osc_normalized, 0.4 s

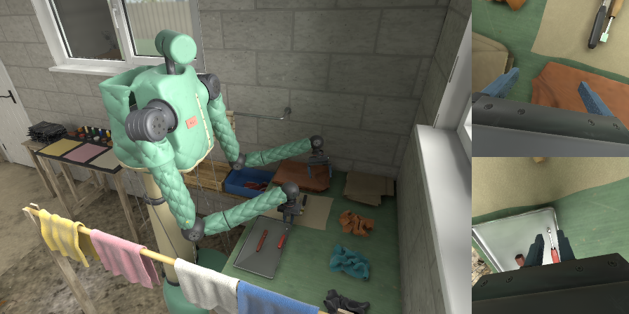R 589 73 866, 0 2 -100, 100 0 0, 25. L 683 469 913, 26 -33 -91, -97 -9 -25, 110. Base. Camera 836 -1029 1974, -37 77 -53, 92 40 -6

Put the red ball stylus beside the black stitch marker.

[-0.031, -0.193, -0.016, -0.016, -0.010, 0.000, 0.54, 0.000, 0.000, 0.000, 0.000, 0.000, 0.000, -1.00, 0.000, 0.000, 0.000]
